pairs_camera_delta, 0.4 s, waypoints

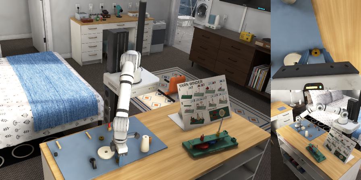R -85 358 1292, -8 88 47, 36 46 -81, 47. Base. Camera 1811, 8 -88 -47

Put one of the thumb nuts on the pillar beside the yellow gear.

position x=+0 y=+0 z=+0 grip=-40 | base forward=+0 left=+0 turn_left=+0.0
